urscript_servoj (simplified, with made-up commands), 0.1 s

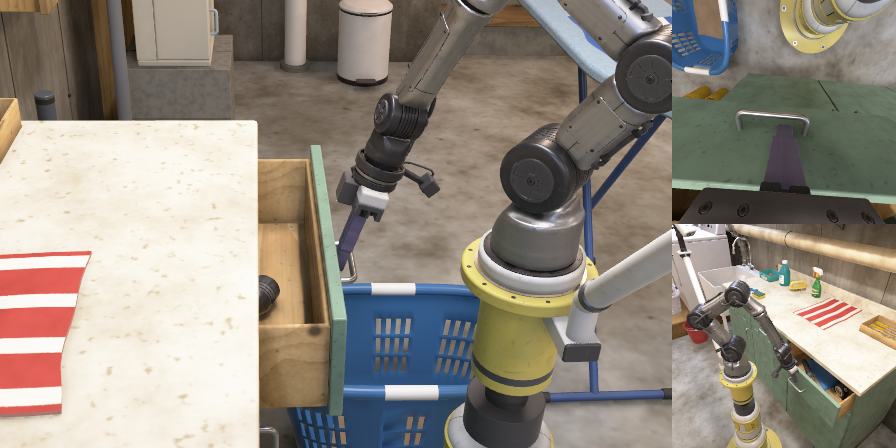R joints 41 -35 84 104 41 18 -79, 233 -139 799, 31 0 -95, 0 100 0, 0. Camera 346 891 1473, -9 -86 -51, -100 8 4
servoj([0.7145, -0.6075, 1.4620, 1.8102, 0.7133, 0.3081, -1.3811])
rq_move(255)

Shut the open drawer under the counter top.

servoj([0.6707, -0.6229, 1.6047, 1.6667, 0.9375, 0.3016, -1.5481])
rq_move(254)
